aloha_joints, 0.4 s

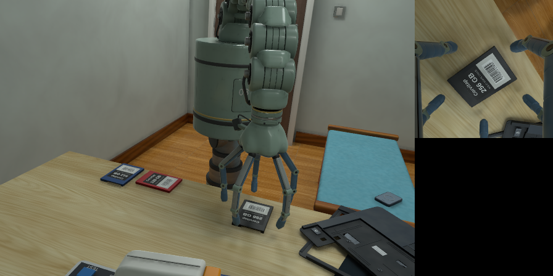R joints 15 29 5 7 0 22 -70, 594 -231 30, 0 0 -100, 71 71 0, 133, tips 0 -73 191, 69 -22 192, 43 59 192, -43 59 192, -69 -22 191. Torso joints 181. Camera 1104 -582 429, -85 38 -37, 39 92 4
[0.268, 0.505, 0.087, 0.120, -0.005, 0.382, -1.223, 0.73, 0.000, -0.073, 0.191, 0.069, -0.022, 0.192, 0.043, 0.059, 0.192, -0.043, 0.059, 0.192, -0.069, -0.022, 0.191, 0.181]

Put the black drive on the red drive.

[0.269, 0.514, 0.086, 0.116, 0.000, 0.379, -1.224, 0.73, 0.000, -0.073, 0.191, 0.069, -0.022, 0.192, 0.043, 0.059, 0.192, -0.043, 0.059, 0.192, -0.069, -0.022, 0.192, 0.181]
